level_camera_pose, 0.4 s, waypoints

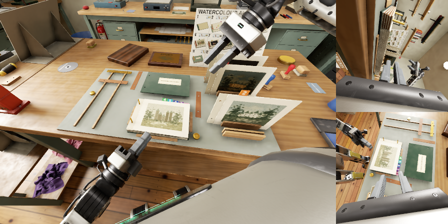R 132 199 341, -57 82 -4, -26 -12 96, 34. L -72 372 183, 55 -3 84, -7 -100 1, 10. Base. Head -20 52. Camera 434, 0 79 62, 100 0 0
R533550335443582496474488596034 L482593296555497584493400501010 B500500500 E500500

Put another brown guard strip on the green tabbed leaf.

R534563339463592489438484577034 L482585296555497584493400501010
